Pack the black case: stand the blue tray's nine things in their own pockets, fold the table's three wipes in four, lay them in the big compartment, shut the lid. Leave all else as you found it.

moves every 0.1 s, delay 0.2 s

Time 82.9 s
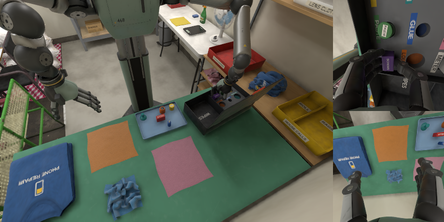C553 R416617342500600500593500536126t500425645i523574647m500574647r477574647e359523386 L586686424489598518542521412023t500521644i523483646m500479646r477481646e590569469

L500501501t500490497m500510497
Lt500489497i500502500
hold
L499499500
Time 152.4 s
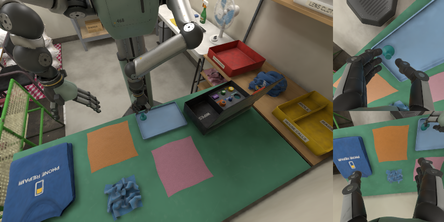C553 R415617342500600500593500536126t500425645i523574647m500574647r477574647e359523386 L464684392500600500595500468030t500525645i523477647m500477647r477477647e526580411

L502500502
hold
hold
hold
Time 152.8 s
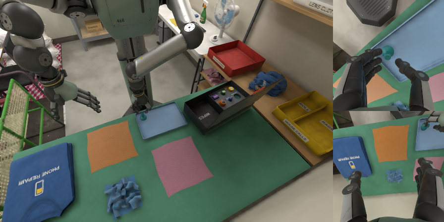C553 R415617342500600500593500536126t500425645i523574647m500574647r477574647e359523386 L465684392500600500595500468030t500525645i523477647m500477647r477477647e527580411

L500500501
L500502501
L500504501e496499499
L500504501e496499499
L499504500e497502500
L499505501
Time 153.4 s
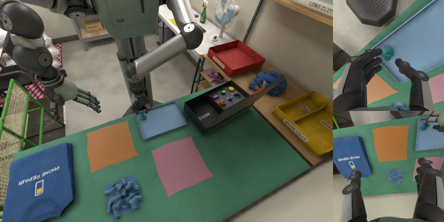C553 R415617342500600500593500536126t500425645i523574647m500574647r477574647e359523386 L465686392500600501595500468030t500525645i523477647m500477647r477477647e526580411

L500505501
L500505501
L500505501
L500505501
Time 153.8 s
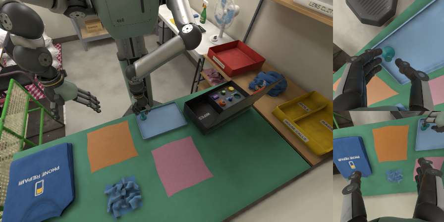C553 R415617342500600500593500536126t500425645i523574647m500574647r477574647e359523386 L464688392500600501595500468030t500525645i523477647m500477647r477477647e525581411

L500505501
L500504502
L501504502499501500500
L501504501
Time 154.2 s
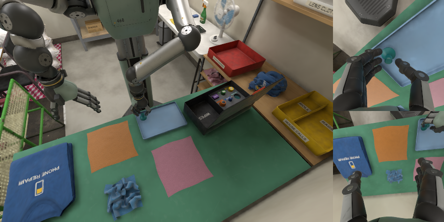C553 R415617342500600500593500536126t500425645i523574647m500574647r477574647e359523386 L464691392500600501595500468030t500525645i523477647m500477647r477477647e524583412

L501503501
hold
hold
Lt500498500i500501500m500501500r500501500
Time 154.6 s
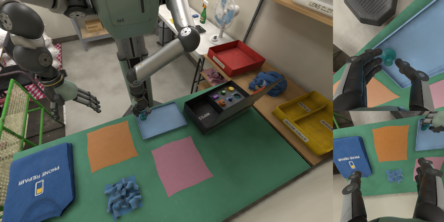C553 R415617342500600500593500536126t500425645i523574647m500574647r477574647e359523386 L464693392500600500594500467030t500525645i523477647m500477647r477477647e524584412

Lt500495500i500505500m500505500r500505500
Lt500494500m500506500r500506500
Lt500494500i500505500m500506500r500506500
Lt500494500i500505500m500506500r500506500
Lt500495498i500503499m500503499r500503499
Lt500491496i500505498m500505498r500505498
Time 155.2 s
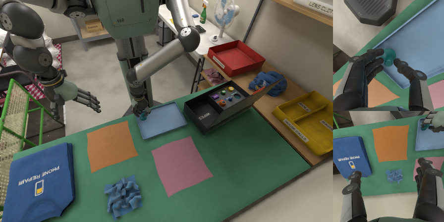C553 R415617342500600500593500536126t500425645i523574647m500574647r477574647e359523386 L464693392500600500594500467020t500520645i523482647m500482647r477482647e524584412

Lt500490496i500505498m500506498r500504498
Lt500492497i500503499
Li500502500m500508498
Lm500509497r500501500
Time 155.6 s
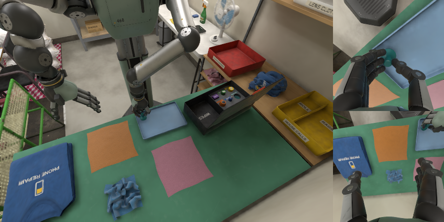C553 R415617342500600500593500536126t500425645i523574647m500574647r477574647e359523386 L464693392500600500595500467015t500515644i523487645m500483647r477487645e524584412

Lt500495498i500501500
hold
Lt500495499
L501492501t500496499
L501480501
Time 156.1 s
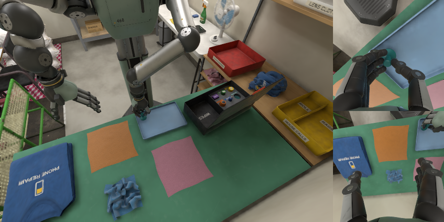C553 R415617342500600500593500536126t500425645i523574647m500574647r477574647e359523386 L464692392500600500594500467015t500515644i523489645m500482647r477489645e524584412

L503468502
L505460503t500496499m500508498
L516465507
L530475511501500501500t500497499i500499500
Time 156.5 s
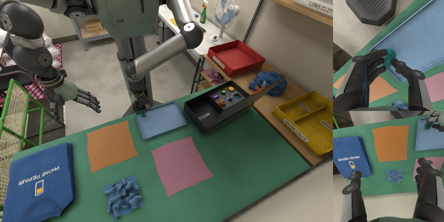C553 R415617342500600500593500536126t500425645i523574647m500574647r477574647e359523386 L465682392500600499594500467015t500515644i523489645m500483647r477489645e526580411

L540485514501501501500m500507498r500499501e540487511
L545489517m500506498e543488515
L546491517500501501500i500499501e544489519
L546491517500502501500t500497499m500507498
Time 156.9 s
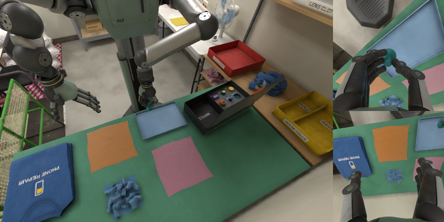C553 R416617342500600500593500536126t500425645i523574647m500574647r477574647e359523386 L481672398499600500594501466015t500516645i523488645m500483647r477488646e545571416

L545491517m500506498
L546492517500501500500t500498500
L547493515500501500500m500505498
L548495513500501501500r500499500
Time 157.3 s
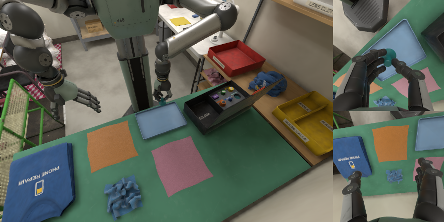C553 R415617342500600501593500536126t500425645i523574647m500574647r477574647e359523386 L498669405498600499593502465015t500516645i523487646m500483647r477488646e560567425

L550497511501501501500t500498499e536492538
L549499509i500499500m500504499e530493536
L548500507500501500500t500498499e528496538
L549500508500502500500e526496540
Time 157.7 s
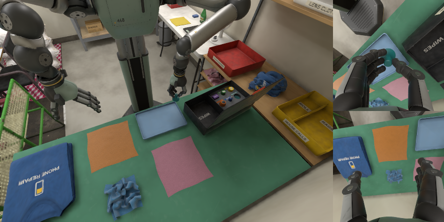C553 R416617342500600500593500536126t500425645i523574647m500574647r477574647e359523386 L519667410497600500593503463016t500517645i523487646m500483647r477487646e577564442

L549499508t500497499m500505498e521497538
L549499508500501500500i500501500e519496538
L548500508500501501500t500496499r500501500
L548499507
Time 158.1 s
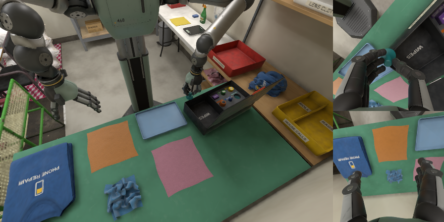C553 R416617342500600500593500536126t500425645i523574647m500574647r477574647e359523386 L544667415496600500592504461016t500517645i523486646m500483647r477487646e589562465

L549499507500501500500
L549499508t500497499
L548500508500501500500
L548499508t500498499m500505499r500499500
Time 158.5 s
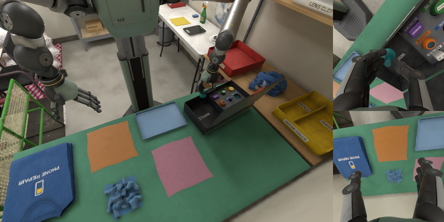C553 R416617342500600500593500536126t500425645i523574647m500574647r477574647e359523386 L565667419495600500591505460015t500516645i523487646m500483647r477488646e593562480

Re502500499 L548499508499501500500e502498517
L548499507499502500500i500499500m500504499
L549499507m500505498
L548499507500501500500t500497499
